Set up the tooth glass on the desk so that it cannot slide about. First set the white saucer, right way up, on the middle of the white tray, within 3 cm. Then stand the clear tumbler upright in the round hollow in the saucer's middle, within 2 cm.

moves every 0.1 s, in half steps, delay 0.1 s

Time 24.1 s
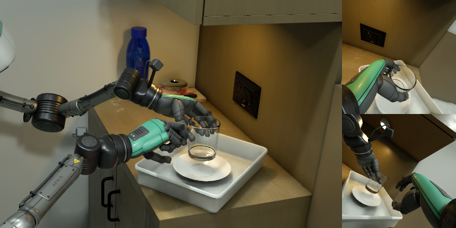C524 R511634509565564541554423534036t515521624i524572625m507572625r490540566l478539560e429634405 L529638544558557442430500429070t515494625i521410625m504409625r487413622l473413610e423653596

L500502500
hold
hold
L498496501
Lt503472497i499517500m500509500r500503500
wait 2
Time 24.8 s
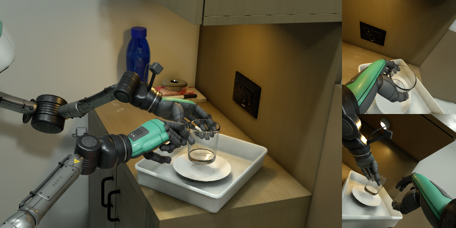C524 R511634509565564541554423534036t515521624i524572625m507572625r490540566l478539560e429634405 L529639544558557442430500429070t515494625i521410625m504409625r487413622l473413610e423654596

hold
L498496501
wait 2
L499508498
L503520497
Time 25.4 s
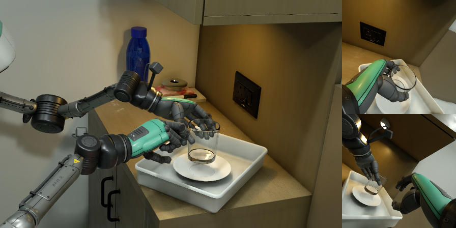C524 R511634509565564541554423534036t515521624i524572625m507572625r490540566l478539560e429634405 L529639544558557442430500429070t516494625i520410626m503409625r487414622l473413610e423654596

L505530496
L505528496
L501524497
L499518498
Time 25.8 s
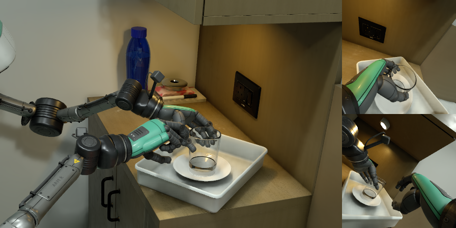C524 R511634509565564541554423534036t515521624i524572625m507572625r490540566l478539560e429634405 L530645543558557442430500429070t516494625i520410626m503409625r487414622l473413610e422657595

L498514501
L500510500
L500506500t501473497
hold
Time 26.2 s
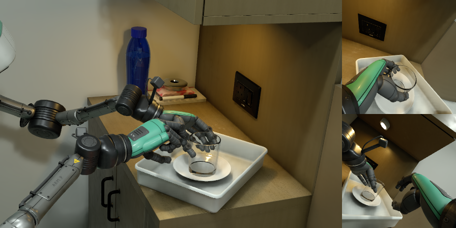C524 R511634509565564541554423534036t515521624i524572625m507572625r490540566l478539560e429634405 L530648543558557442430500429070t516494625i520410626m503409625r487414622l473413610e421658595

L498500501
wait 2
Lt500475498i500515500m501508500
L499500498500498500500t500489500i500507500m500504500r500501500l500499500
Lt500501500i500499500m499500500r500499500
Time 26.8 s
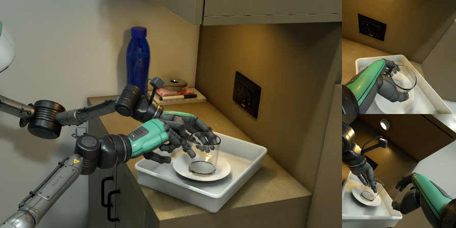C524 R511634509565564541554423534036t515521624i524572625m507572625r490540566l478539560e429634405 L530648543558557442430500429070t515494625i521410626m504409625r487414622l473413610e421658595

L499500498500496500500m500499500
L498500501t500501500i500498500m500498500r500498500l500498499
Lt500501500i500498500m500497500r500497500l500498499
L496496506500498500500t500503500i500496500m500496500r500496500l500496499
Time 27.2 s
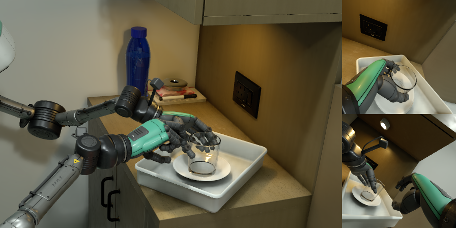C524 R511634509565564541554423534036t515521624i524572625m507572625r490540566l478539560e429634405 L530648543559558444431500427075t515497625i521407625m504407625r487412622l473412609e421659595

L490490509t500510500i500491500m500491500r500486500l499489496
L481480519t500513499m500489500l499487495
L475472525e490496528
L466462532i500497499r500494500l500495497e488486542
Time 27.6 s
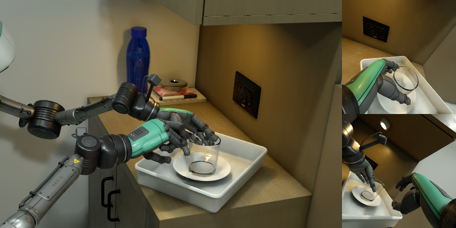C524 R511634509565564541554423534036t515521624i524572625m507572625r490540566l478539560e429634405 L528646545560557444432500427096t515508624i521398625m503397626r487399622l472401605e420659596

L461452536e488474554
L454440538t500501500m501500500e488474552
L447434538e489486537
L444432529
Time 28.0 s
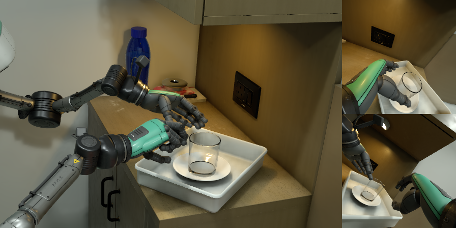C524 R511634509565564541554423534036t515521624i524572625m507572625r490540566l478539560e429634405 L519636553560557444432500427096t515511623i521396625m504395626r487394622l473400605e418655606

L447440519l499496498
L457452510
L468464506
L484480501
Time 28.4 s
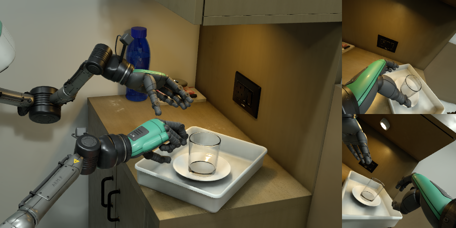C524 R511634509565564541554423534036t515521624i524572625m507572625r490540566l478539560e429634405 L510625556560557444432500427096t515511623i521396625m504395626r487394622l472397603e417653610

hold
hold
L500498500
hold
hold
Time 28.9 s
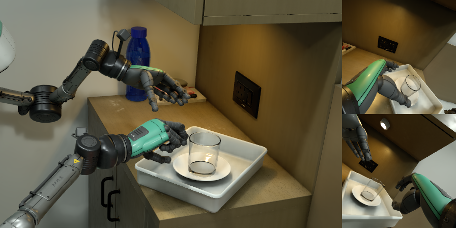C524 R511634509565564541554423534036t515521624i524572625m507572625r490540566l478539560e429634405 L508623557560558444432500427096t515511623i521396625m504395626r487394622l472396603e417652610

hold
hold
hold
hold
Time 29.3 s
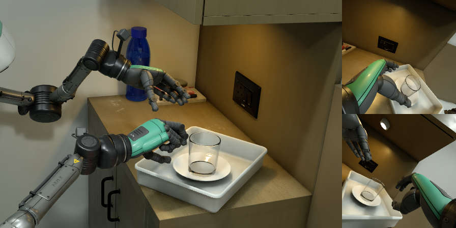C524 R511634509565564541554423534036t515521624i524572625m507572625r490540566l478539560e429634405 L508623557560558444432500427096t515511623i521396625m504395626r487394622l472396603e417652610

hold
hold
hold
hold
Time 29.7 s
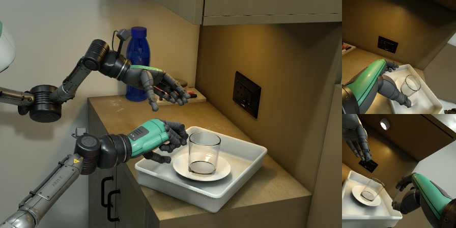C524 R511634509565564541554423534036t515521624i524572625m507572625r490540566l478539560e429634405 L508623557560558444432500427096t515511623i521396625m504395626r487394622l472396603e417652610

done
